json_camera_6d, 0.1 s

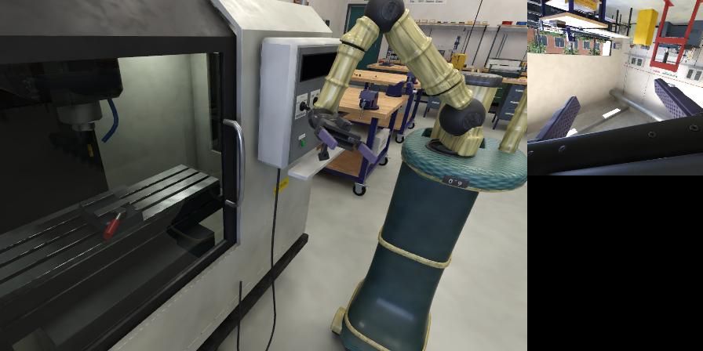R 214 -58 683, 18 52 -83, 90 25 35, 110. Camera 1466, 4 -89 -46
{"arm": {"position": [0.214, -0.058, 0.683], "rotation": [-0.396, 0.815, 0.424, 0.901, 0.254, 0.352], "gripper": 0.110}}

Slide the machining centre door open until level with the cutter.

{"arm": {"position": [0.214, -0.058, 0.683], "rotation": [-0.396, 0.815, 0.424, 0.901, 0.254, 0.352], "gripper": 0.110}}
